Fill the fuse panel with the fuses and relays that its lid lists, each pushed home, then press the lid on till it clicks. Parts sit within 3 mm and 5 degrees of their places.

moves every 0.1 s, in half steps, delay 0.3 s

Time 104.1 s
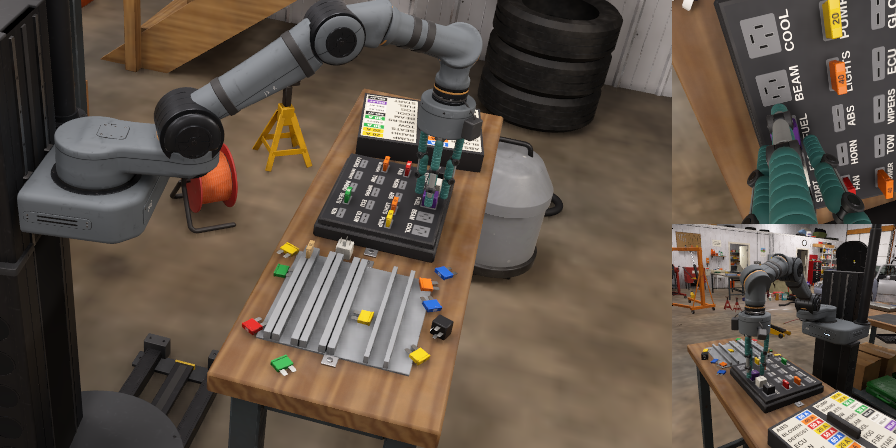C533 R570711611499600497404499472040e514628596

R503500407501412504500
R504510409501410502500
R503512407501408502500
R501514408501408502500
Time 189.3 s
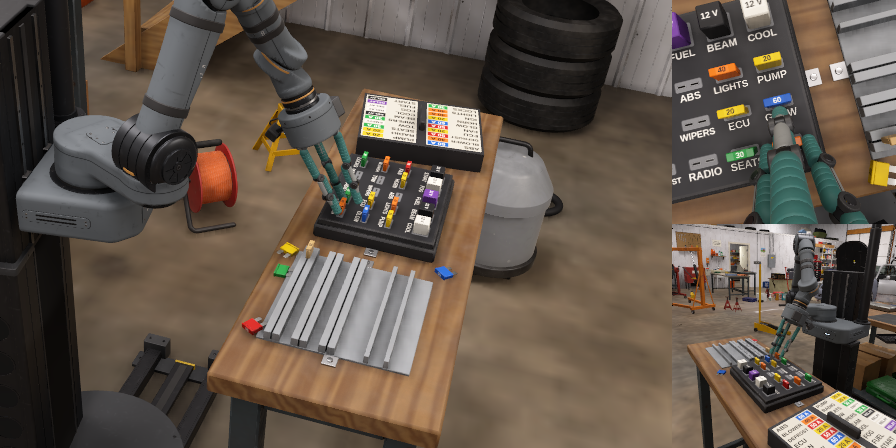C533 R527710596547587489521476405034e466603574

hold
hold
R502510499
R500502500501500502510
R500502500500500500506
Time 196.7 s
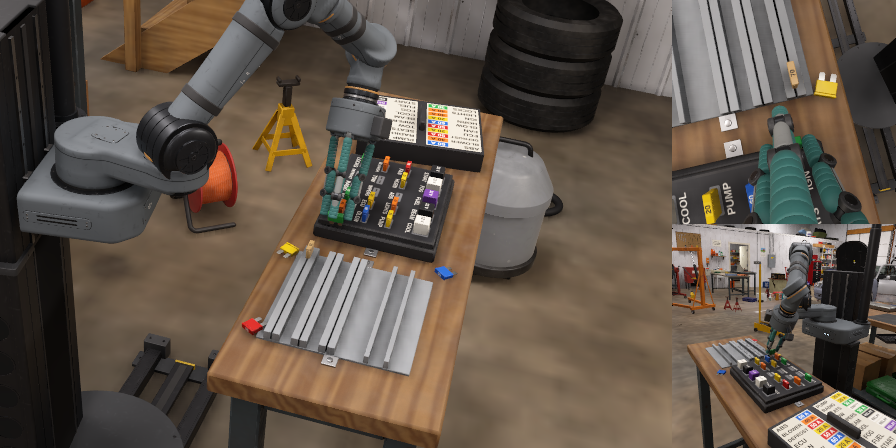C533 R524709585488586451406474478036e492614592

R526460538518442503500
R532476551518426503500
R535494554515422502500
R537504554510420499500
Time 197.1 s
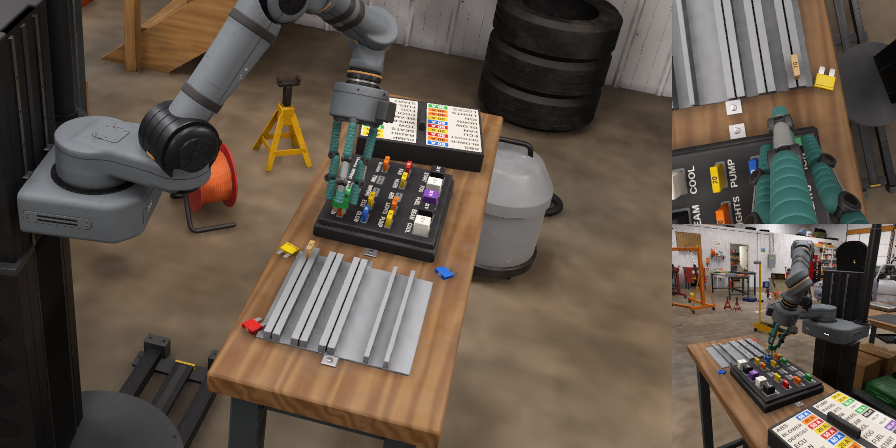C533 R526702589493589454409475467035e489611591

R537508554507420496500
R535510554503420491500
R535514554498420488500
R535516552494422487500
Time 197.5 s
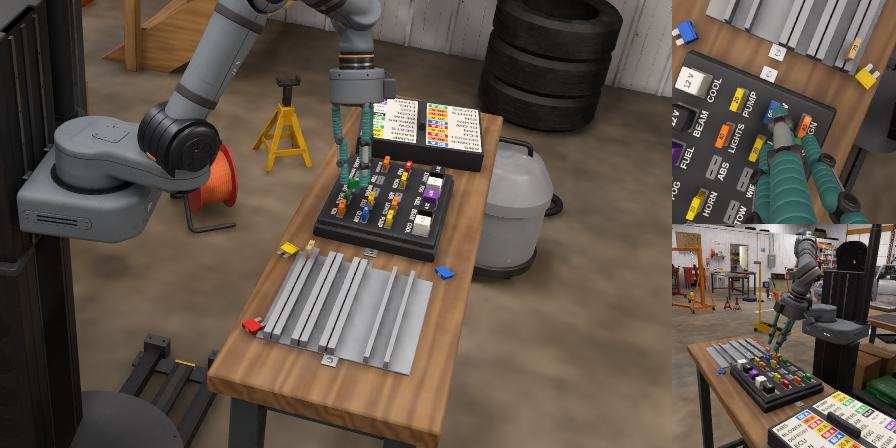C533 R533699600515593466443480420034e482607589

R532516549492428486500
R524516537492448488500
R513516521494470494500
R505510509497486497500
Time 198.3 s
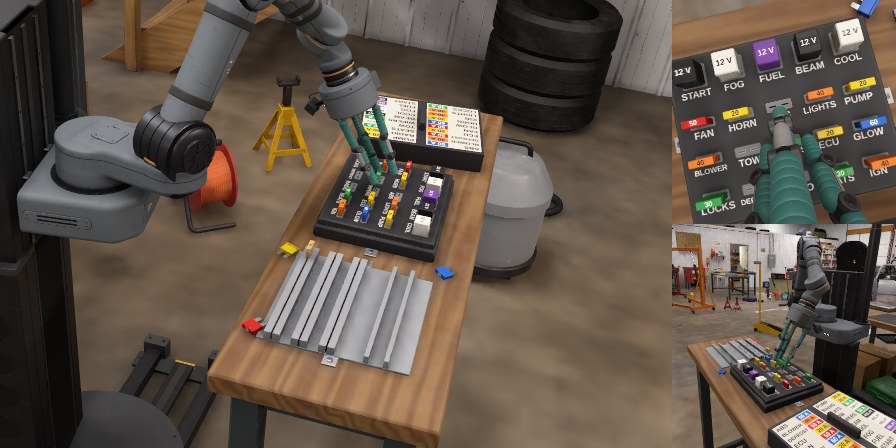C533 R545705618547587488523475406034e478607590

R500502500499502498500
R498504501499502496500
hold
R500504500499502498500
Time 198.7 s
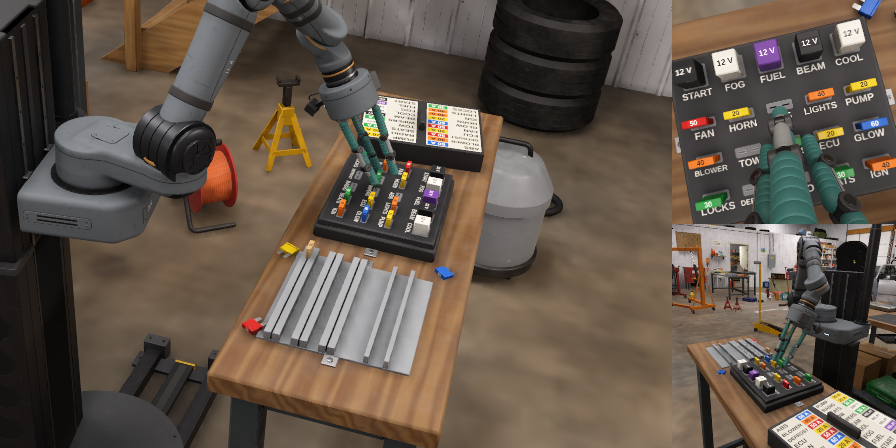C533 R545705618548587488523475406034e478607589

R500508500
R500510500
R500510500
R500512500
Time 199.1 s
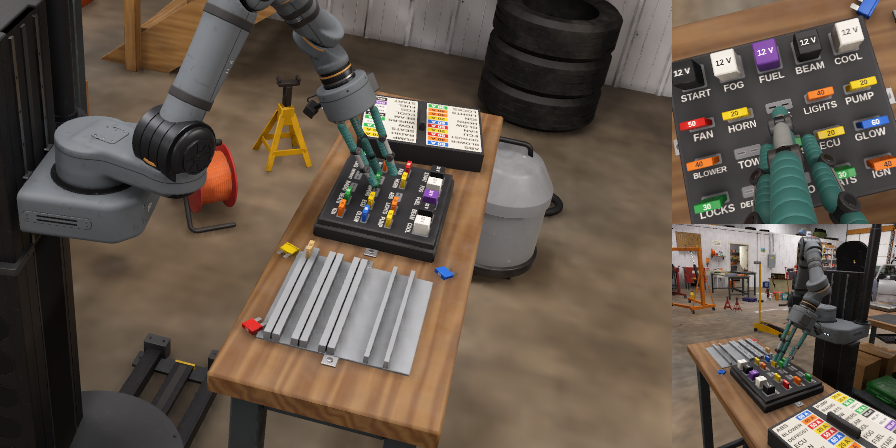C533 R545706618549586487521474406034e478607590

R500512500
R500512500
R502514499
R502516499
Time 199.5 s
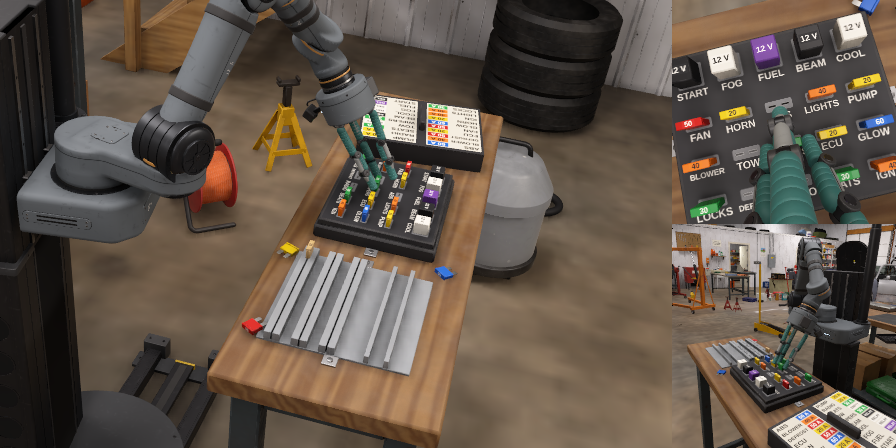C533 R545708618549586487521474406034e478608591

R501518498
R501518498
R501516498
R502516499
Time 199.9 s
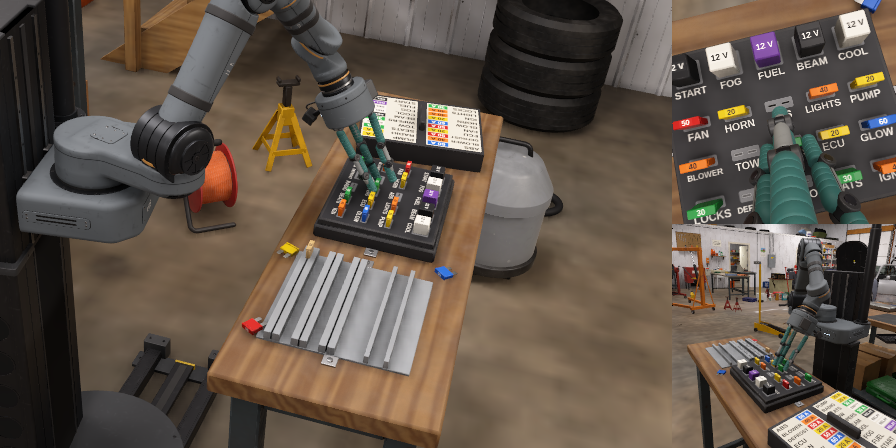C533 R544710618550586487521474406034e479609592

hold
hold
R501508498
R501502498500502500510
R502500499500502500506
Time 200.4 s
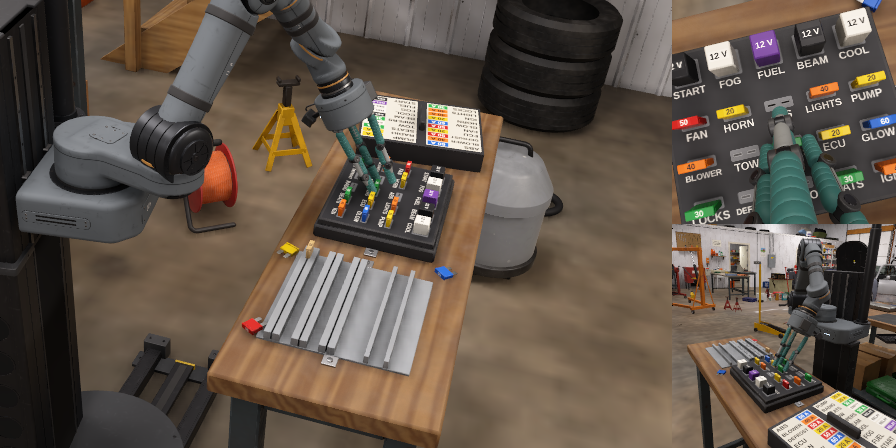C533 R544711618550586487521474406034e479609592

hold
R500498500
R500496500
R500480500
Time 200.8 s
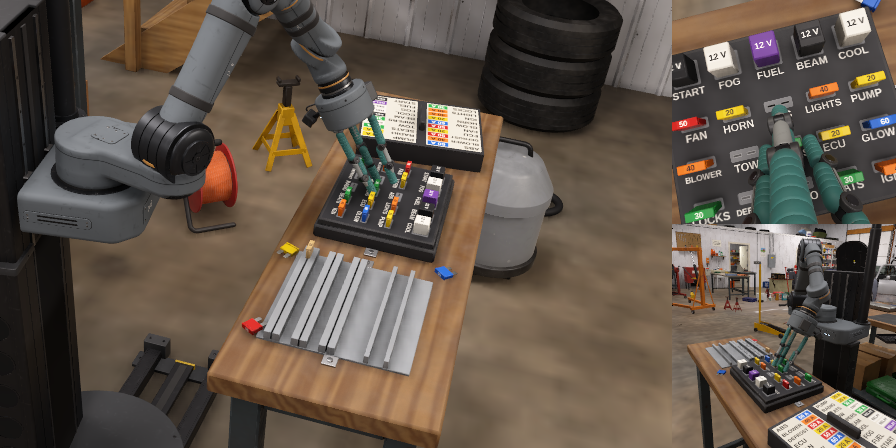C533 R545711618550586487520474406040e479609592

R501462496504504499505
R512454478517526501500
R525456457531552505500
R533472444540570509500
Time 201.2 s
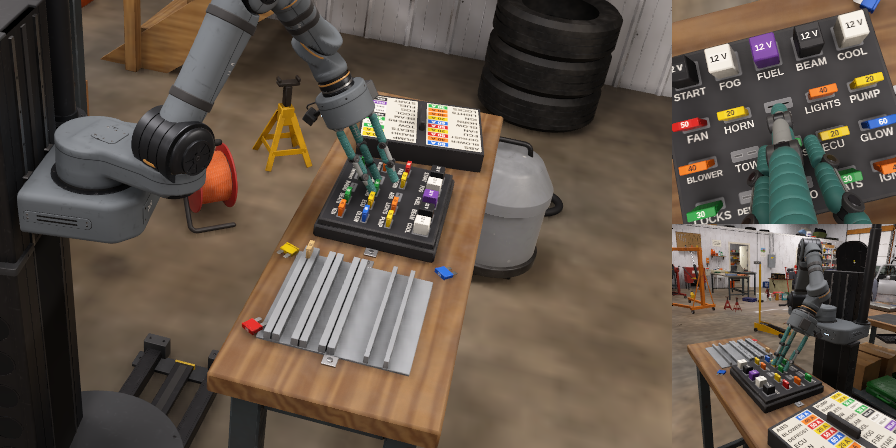C533 R545709618550586487520474406040e478609591

R534490440540578509500
R533500438538580509500
R534504440536580510500
R535504437532582509500
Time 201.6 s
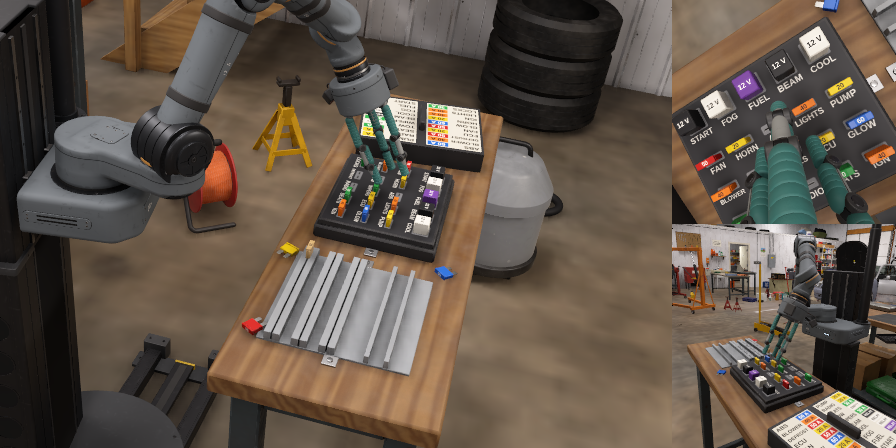C533 R549700610543590489487494401045e478606583

R534506440530582510500
R534506440526582511500e543524470
R533506438524584511500
R533506438521586513500
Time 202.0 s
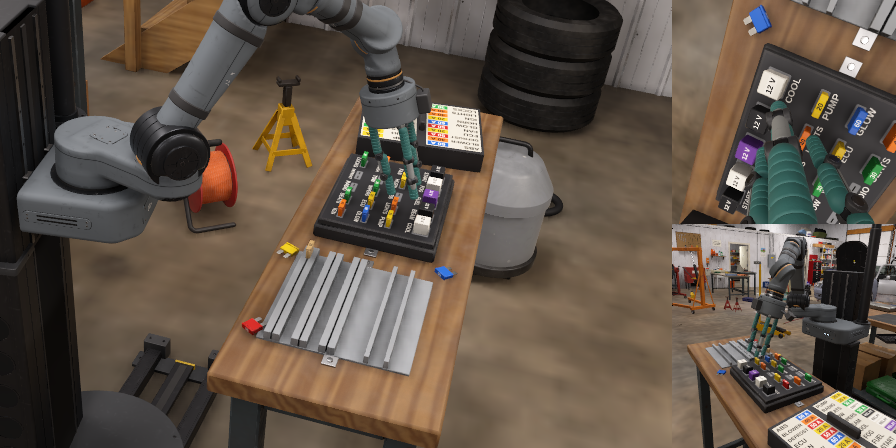C533 R556701596530595492432515429045e486608577

R534508440519586513500
R535516441515586514500
R534528440510584514500
R530546447508572512500
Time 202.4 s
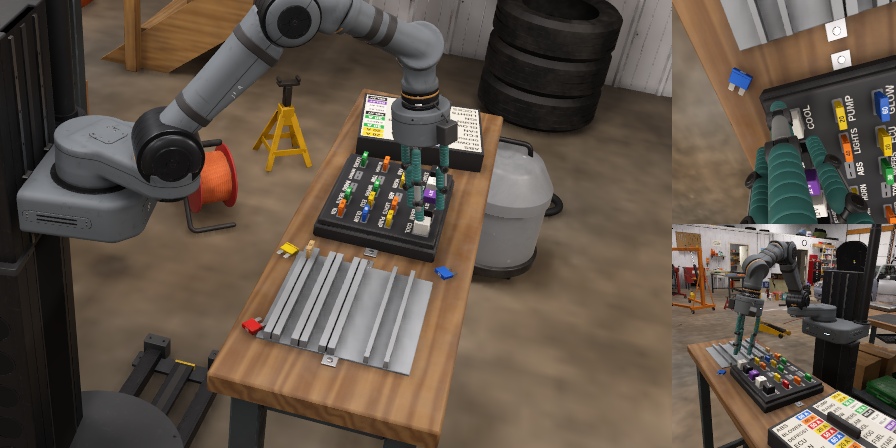C533 R563702583516599495402515487045e496614571

R523558460505558509500
R514552477502534506500
R506536492500512500500
R502516499499502498500
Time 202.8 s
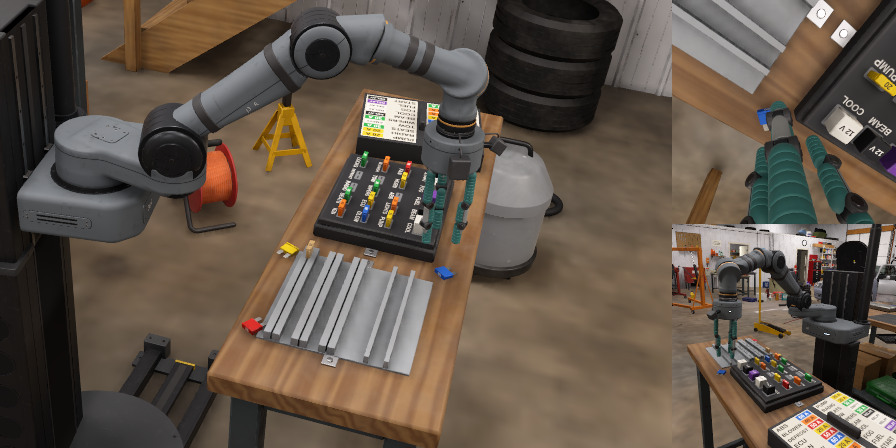C533 R570706572504600498410504543045e510624567

hold
hold
hold
R500512500
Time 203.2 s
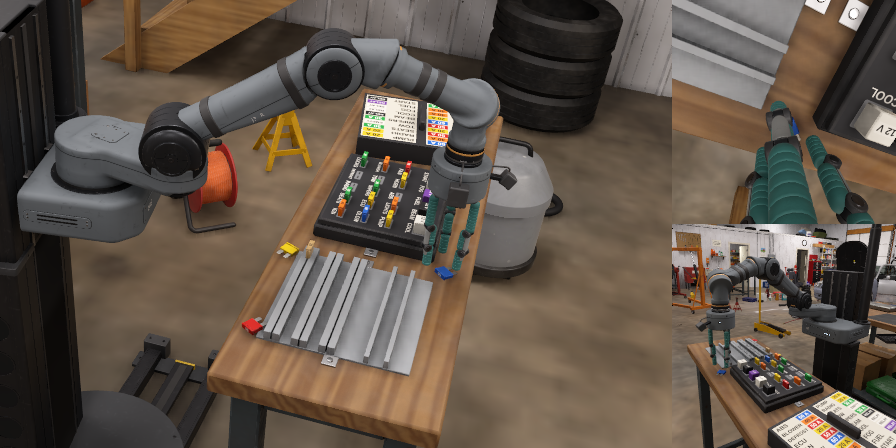C533 R572716568500600500421500562045e514629565

R500524500500498500500
R501530502
R501526502500498500500
R500522500
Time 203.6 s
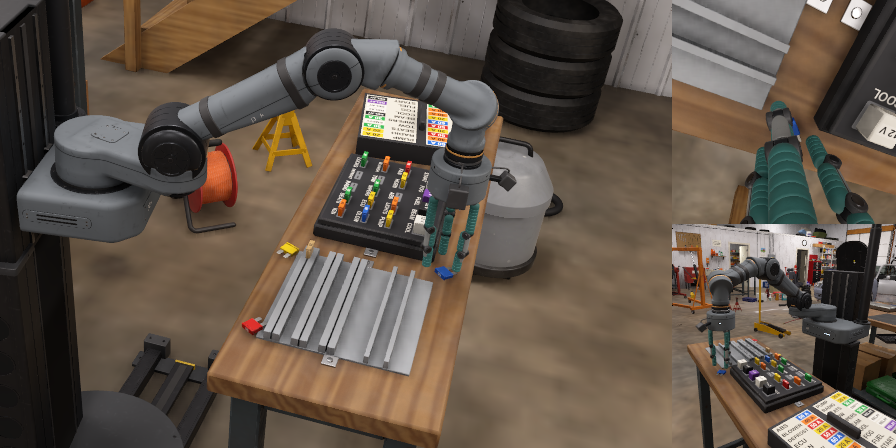C533 R572718567500600500421500561045e514630565

R499516498
R499510498
hold
hold
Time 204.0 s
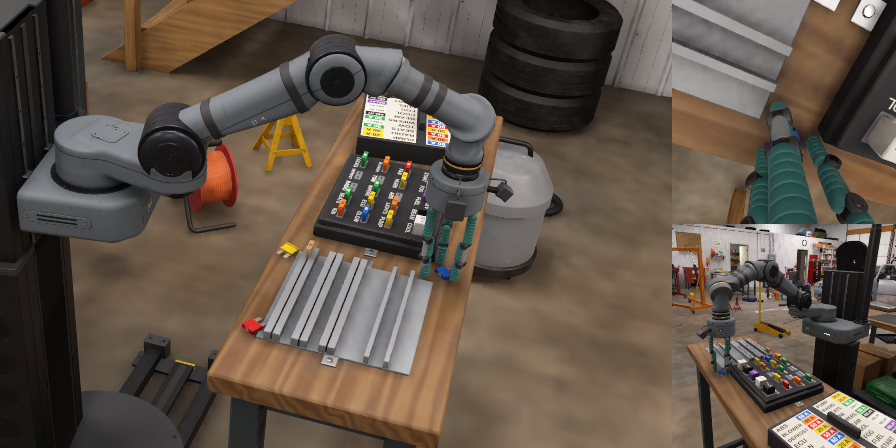C533 R572723568500600500420500560045e516632565

R501498502500500500486
hold
R500500500
hold
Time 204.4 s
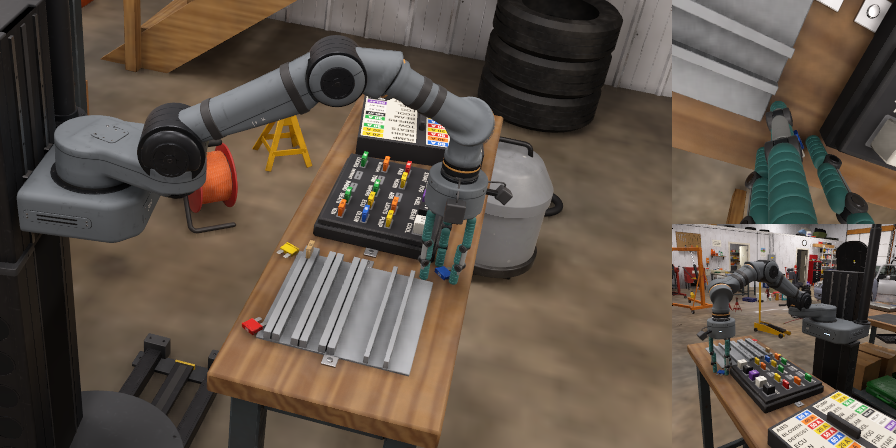C533 R572724568500600500420500560045e516632565

hold
hold
hold
hold
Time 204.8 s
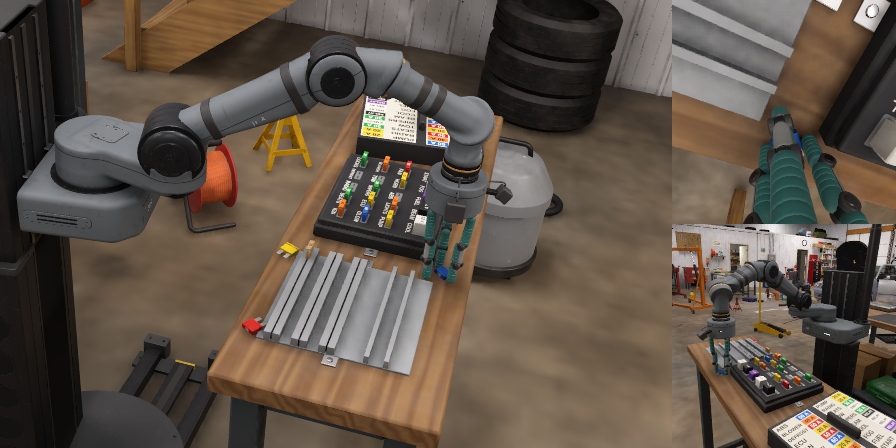C533 R572724568500600500420500560035e516632565

R500484500
R498464501498498501500
R487440504492486502500
R471430507485470505500
R450444515476448511500
R433468520470430519500
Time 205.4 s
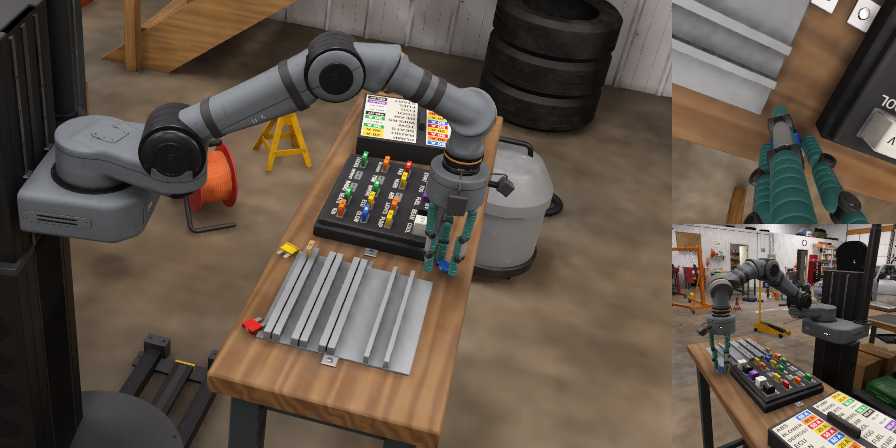C533 R572719568500600499419501559035e515630565

R427488522468424524500
R427500520467426529500e475488556
R432512518472434531500
R444518515478446530500
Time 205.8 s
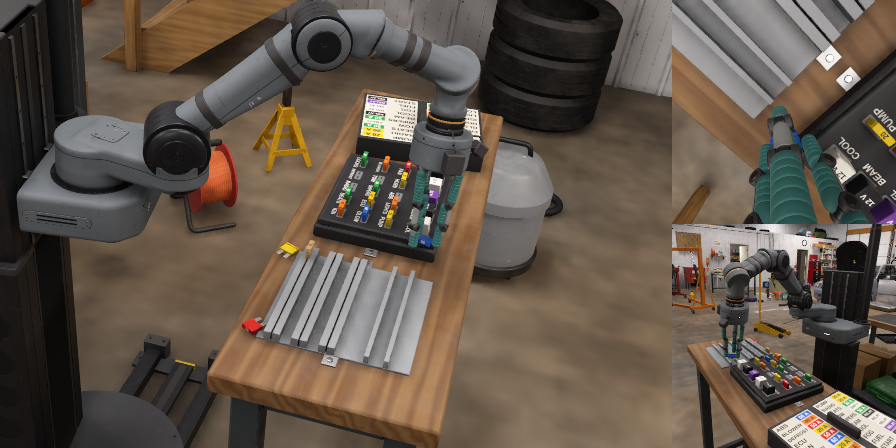C533 R560708571496598480402500521035e508622573

R467524510487468519500
R487524506
R499516504
R503504510
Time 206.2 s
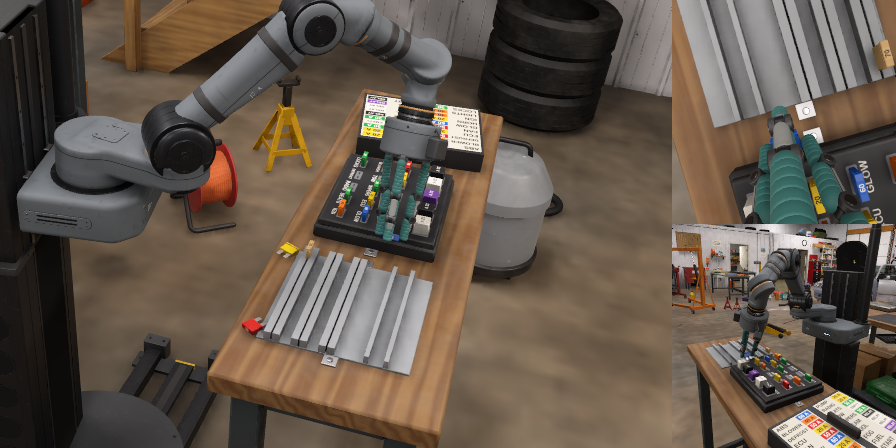C533 R547711574490591459404480478035e504620584

R504494513504498499500
R504486513506498498500
R504486513510500497500
R505488515510500497500
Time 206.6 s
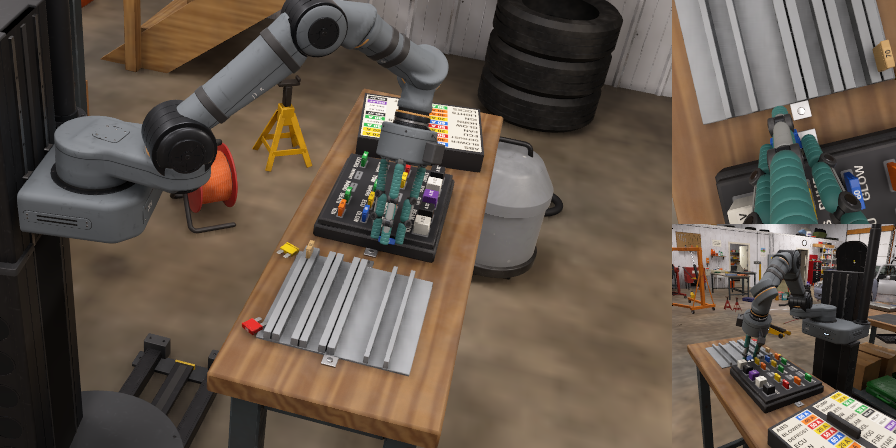C533 R547713576489590458405478477035e505622586

R503492518510500497500
R506492519510500497500
R505478515508498500500
R505464515506490500490
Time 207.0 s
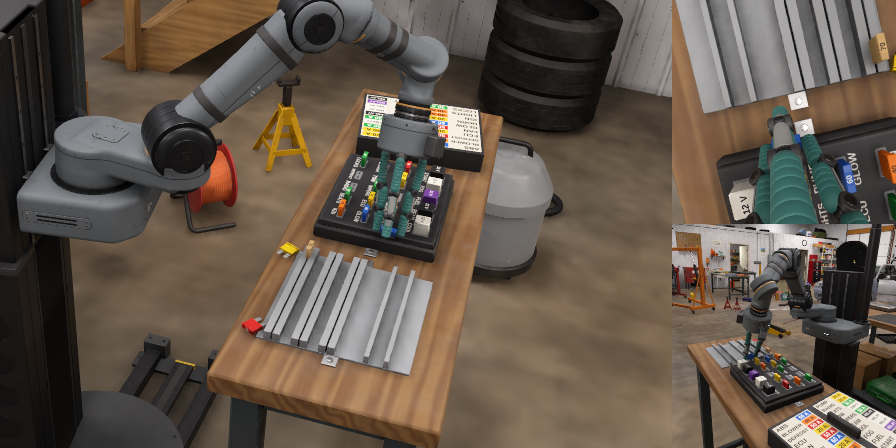C533 R548711578491593464405481475035e504620585

R508458533509462502500
R511462549511436503500
R512474559511422501500
R513486563510418499500
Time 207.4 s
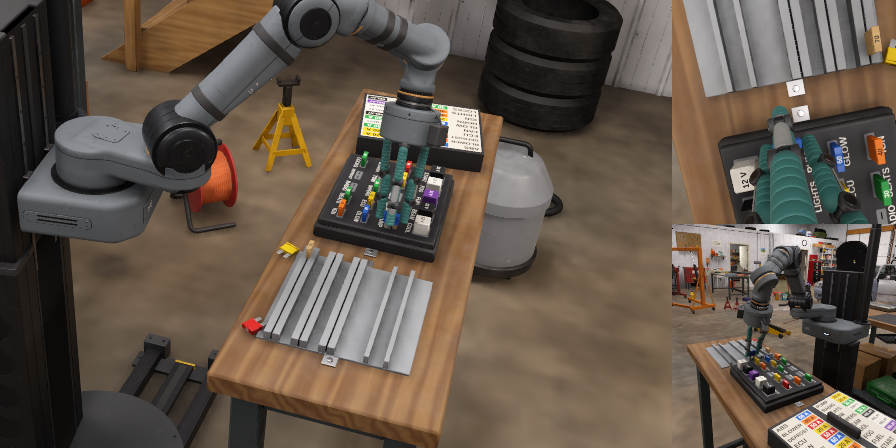C533 R549705582494595469407483468035e502617584

R515492562506418498500
R515496562503418497500
R515500562501418496500
R514506560498418492500
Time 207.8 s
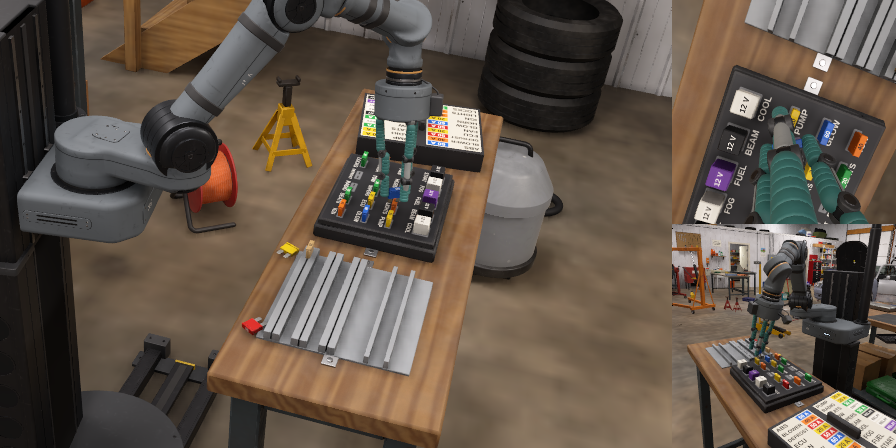C533 R552700595510597477441487420034e495612586

R514516559495422491500
R512526553493432490500
R509530535496456493500
R503526516499480496500
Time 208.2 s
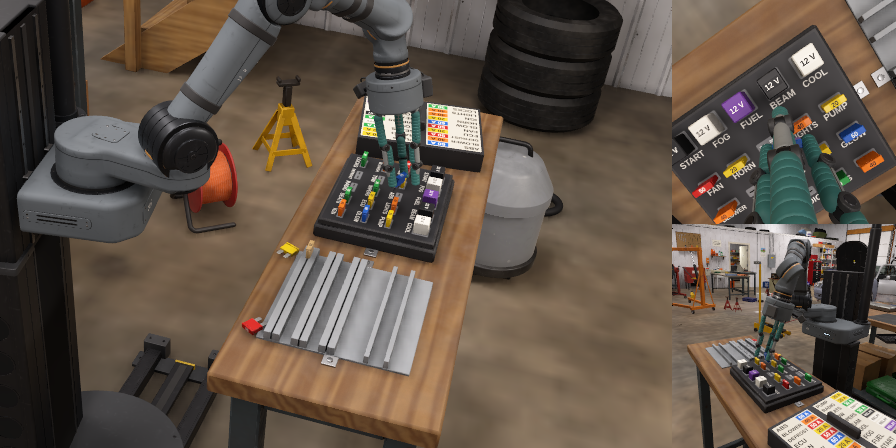C533 R555701609525596487498487401034e490610587

R501516504
R500506500500498500500
hold
hold
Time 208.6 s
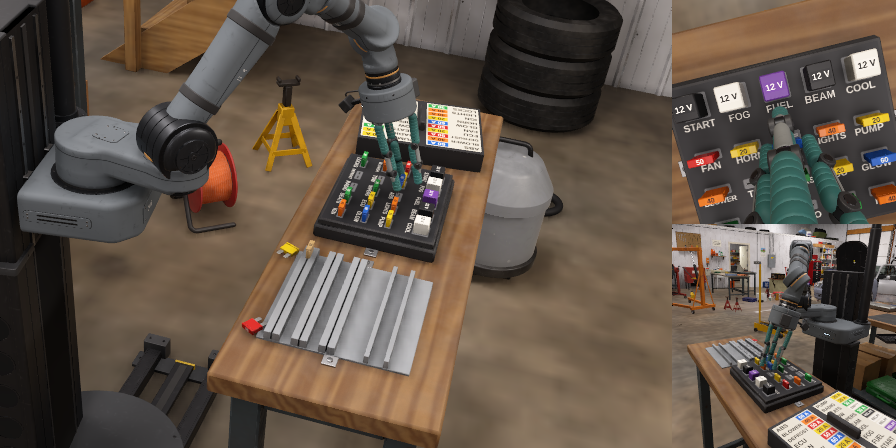C533 R556707615532594492525483405034e489611589

hold
R499500498499500496500
R499502498499498490500
R498504501498498488500
R498504501500498492500
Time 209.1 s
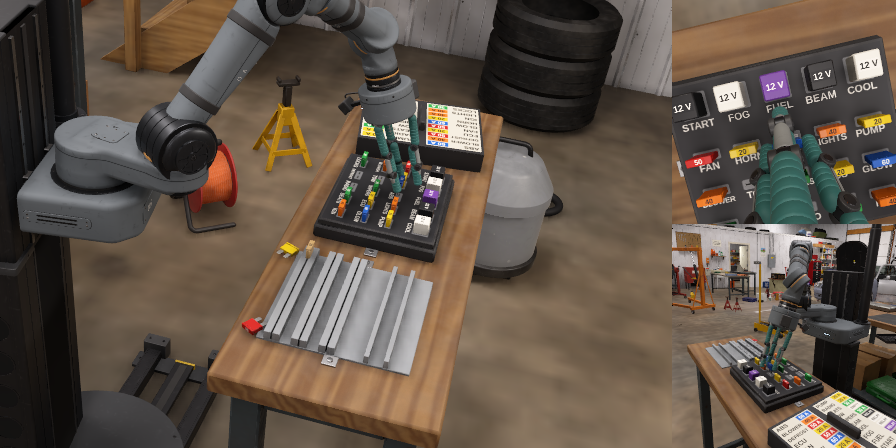C533 R556707615532594492526483405034e489612589

R500506500499498496500
R500508500
R500510500
R500510500
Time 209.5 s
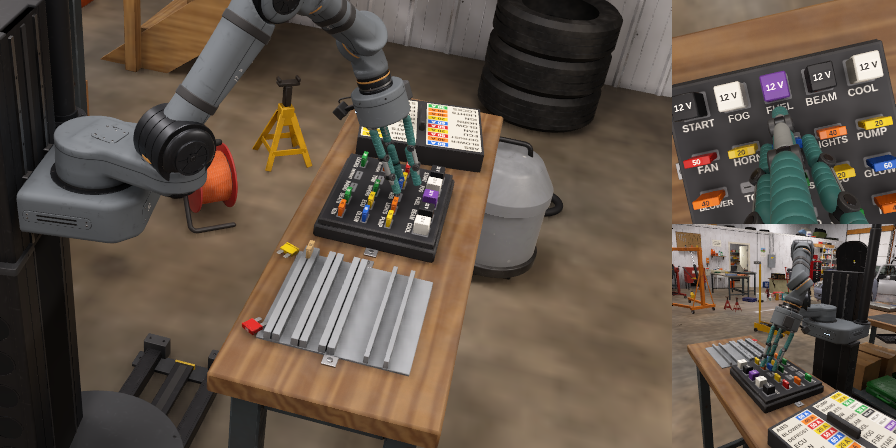C533 R556708615539592492526481405034e487611589

R500510500
R499512498
R499514498
R502516499
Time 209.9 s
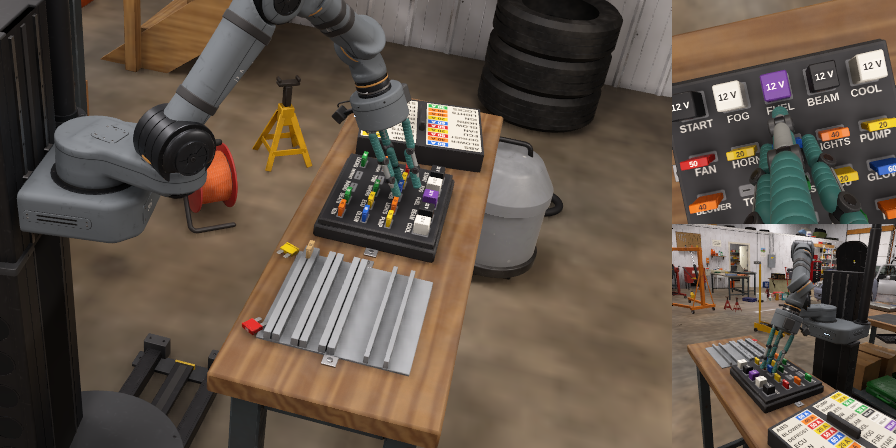C533 R556710615540591492526480406034e487611589

R502518499
R502520499
R502522499
R501520498
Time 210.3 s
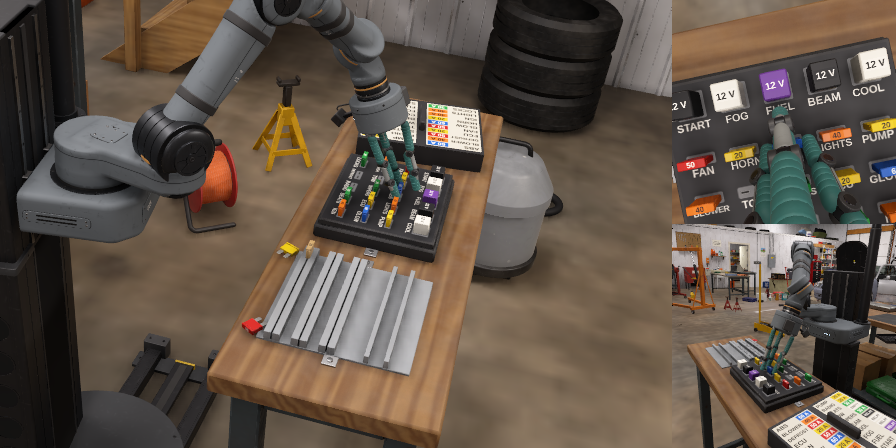C533 R556711615540591492526480406034e488612590

hold
hold
R501508498
R499502498500502500510
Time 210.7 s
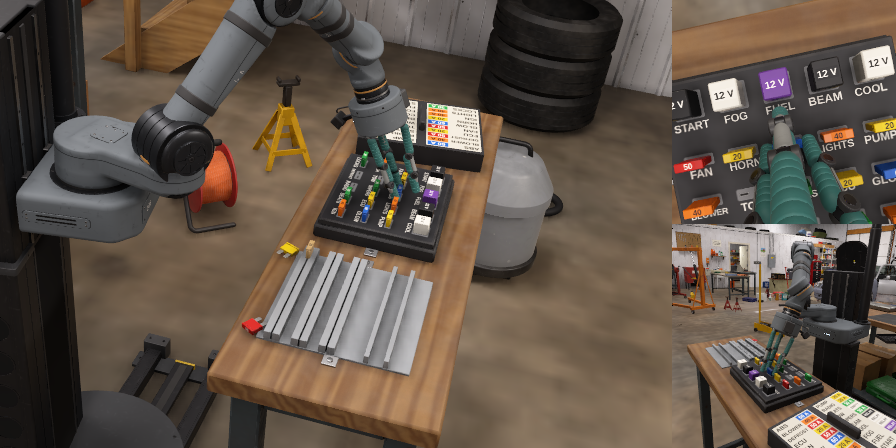C533 R556712615540591492526480406034e488612590

R499500498500502500506
hold
R500498500
R501496502
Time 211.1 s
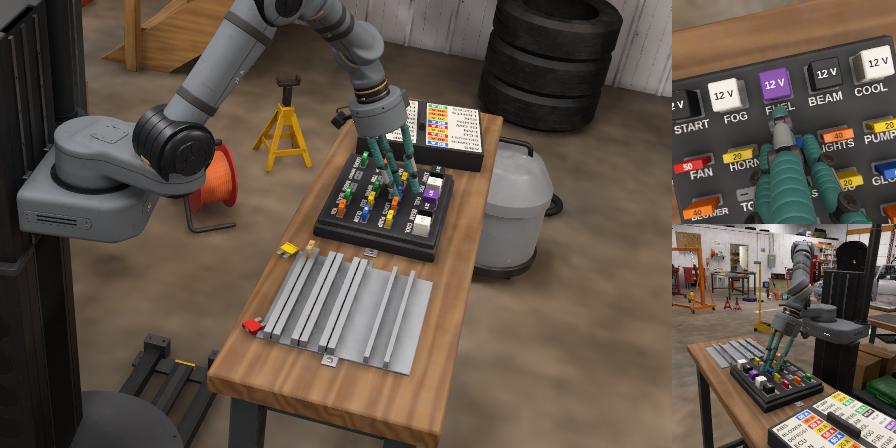C533 R556712615540591492526480406036e488612590

R501482502
R497464497500498500500
R481454485497488505500
R459454469495476510470
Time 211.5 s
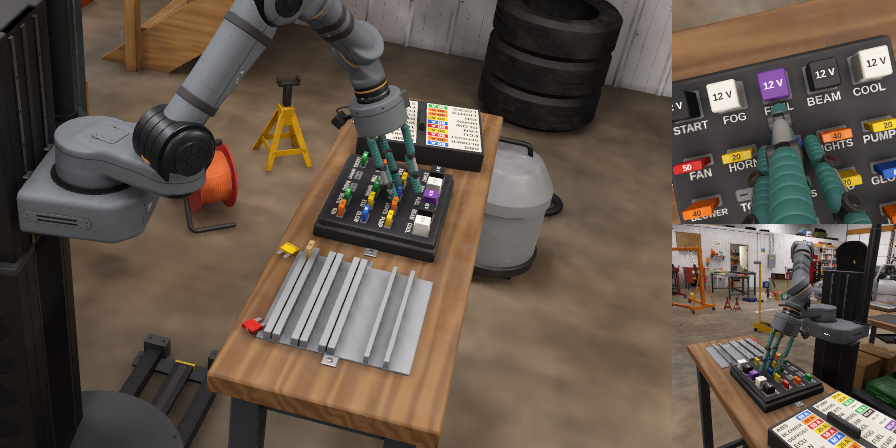C533 R556712615540591492526480405040e488612590

R434472449492460515500
R416492436489448518500
R407506428489442520500
R405514428492440521500
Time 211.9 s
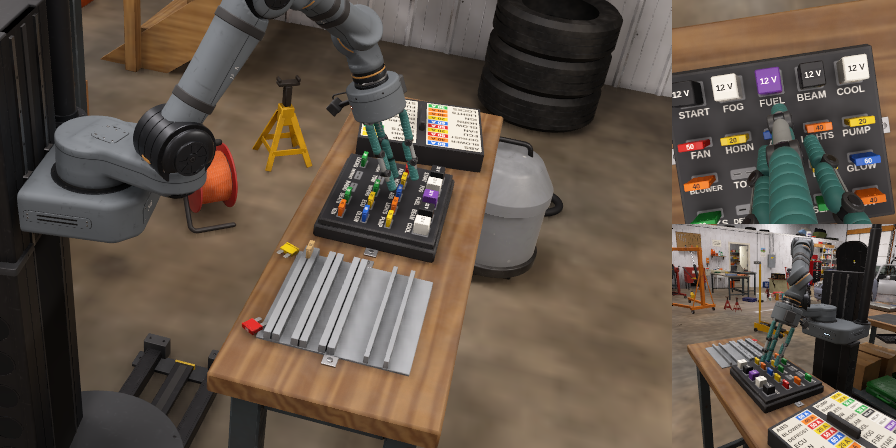C533 R552703612538592493535479409040e483607584

R406518430494440521500
R405520428495440518500
R408526430497440518500
R413534434499442517500
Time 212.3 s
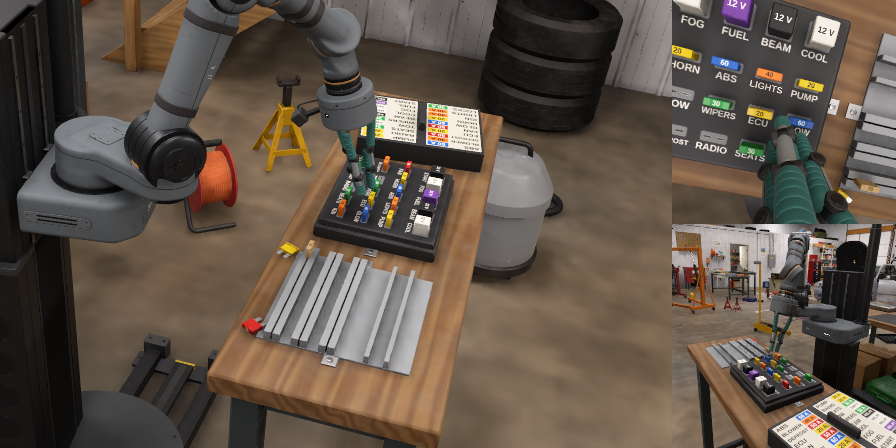C533 R533703597527596500571481432011e471601569

R429542446502452512500
R446546460502466508500
R468540476500480506500
R486530490499490504500
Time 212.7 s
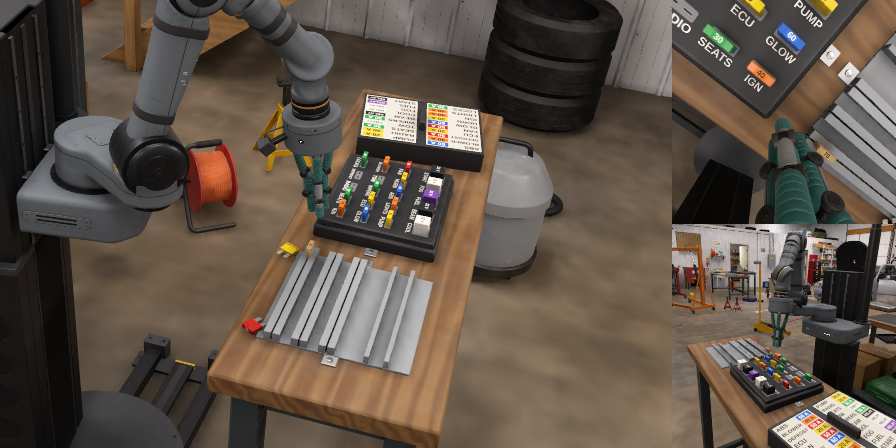C533 R513708583513599508595490471010e461599557

R498516499
hold
hold
R500510500
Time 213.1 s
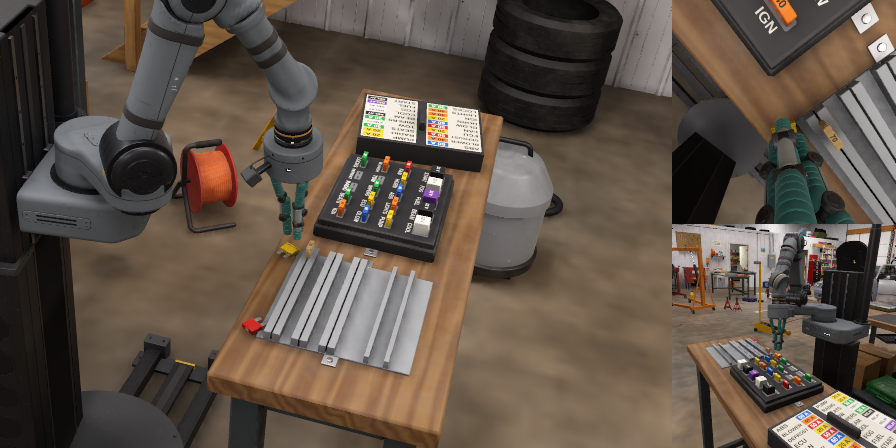C533 R505716577508599511599494487010e462600554

R502520501
R501522502
R500518500
R500514500
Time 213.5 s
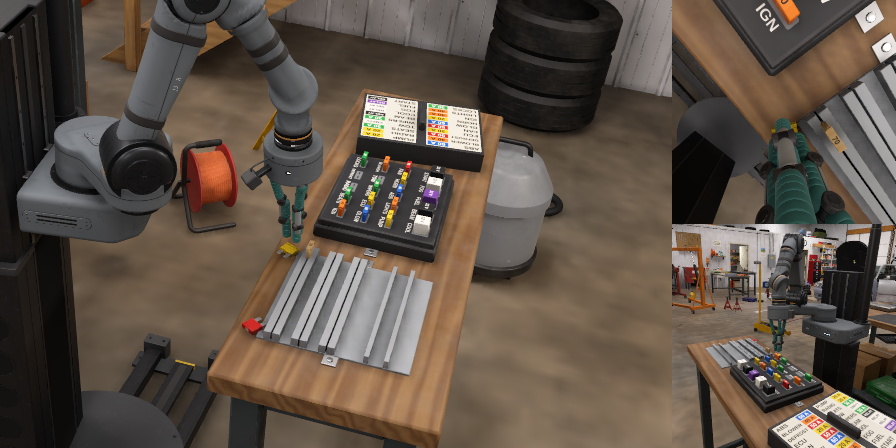C533 R505718577507599511599494488010e463601555

R500512500
hold
hold
R500506508500492500500
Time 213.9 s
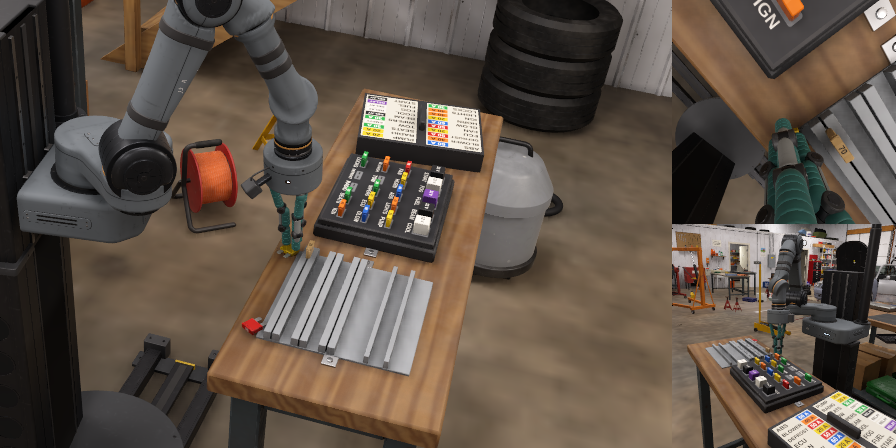C533 R505722577507599510599494488010e466602556

R503506516500484500500
R504506522502480499500
R505506524502476499500
R502506520500472500500
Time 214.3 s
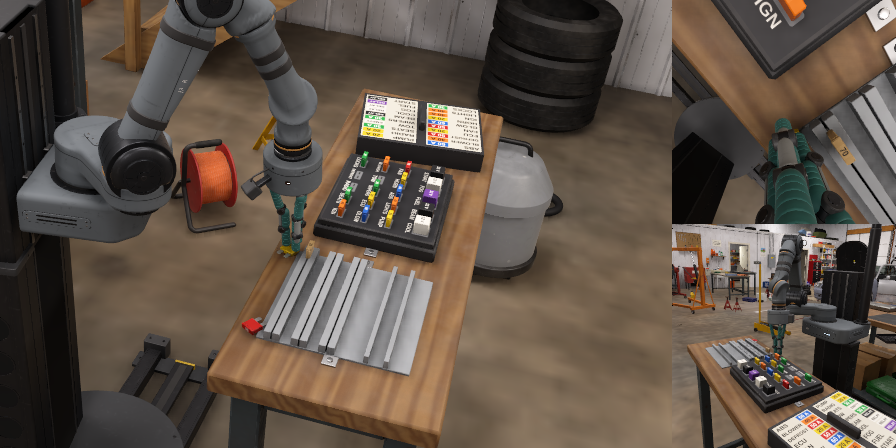C533 R505722577507599510599494490010e467602557

R501506516500470500500
R502506512502478499500
R500502508502486501500
R499490504
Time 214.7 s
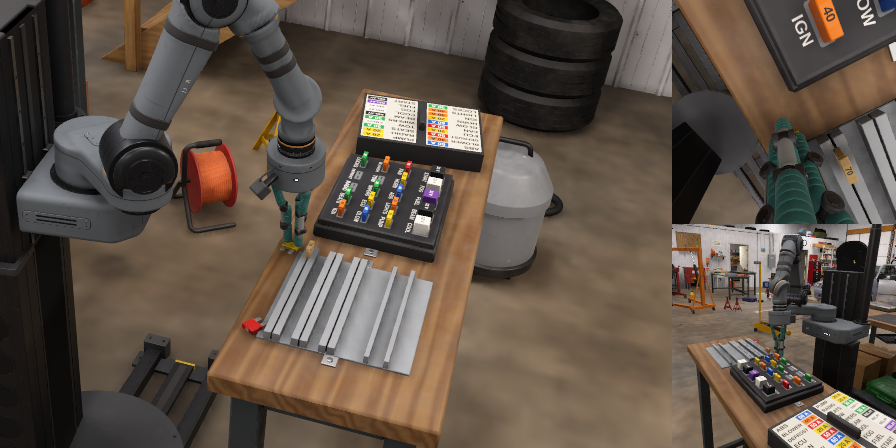C533 R506722581506599511600494504010e468603558

R501474504500498500535
R502472506490502503500
R503482510481506506500
R507496510481508506500
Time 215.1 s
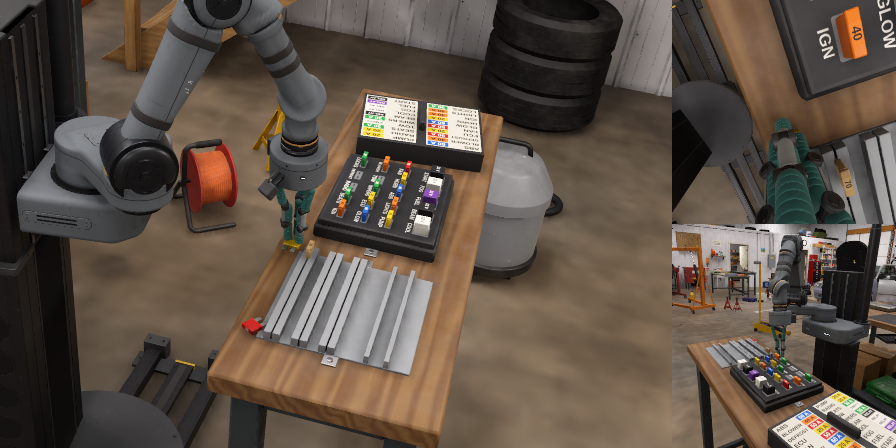C533 R506722583503599512598495518010e468603558

R506504506487506504500
hold
hold
hold
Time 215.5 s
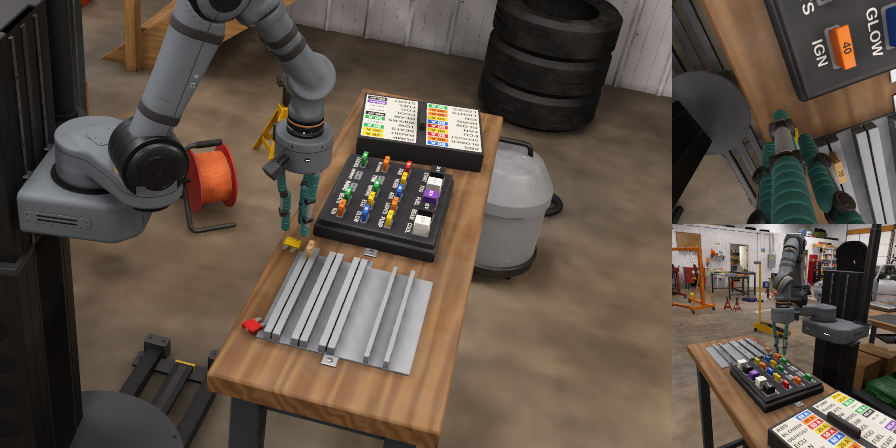C533 R507718584500600502599499515032e469602563

hold
hold
hold
hold
R498502501
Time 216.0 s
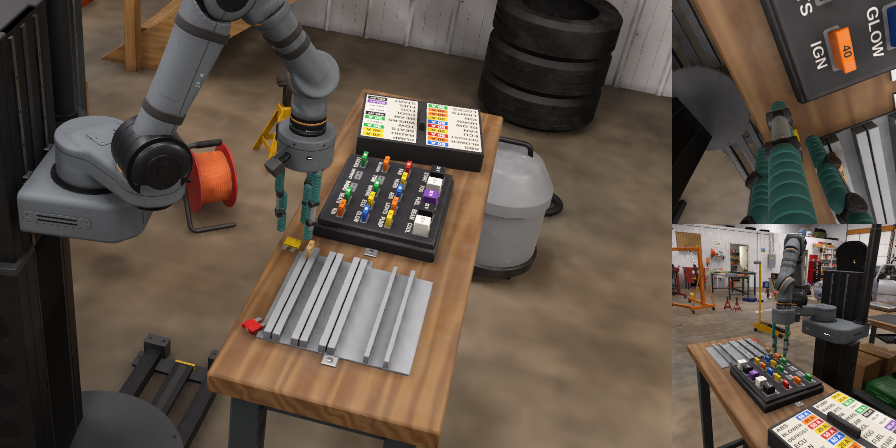C533 R507718584500600500599500514045e470602564

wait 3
R500512500498496501500
R498524501498492501500
R498528501
R500520500500498500500
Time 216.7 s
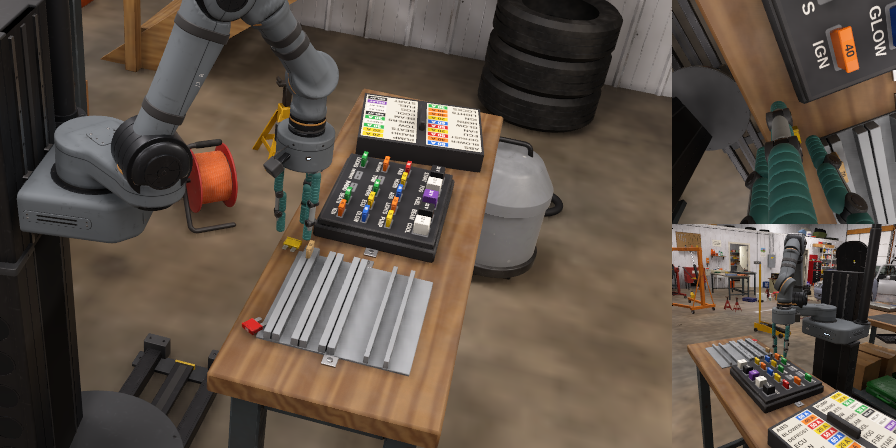C533 R506718584500600500599500514045e470602564

R500510500
hold
hold
R500500500500500500487
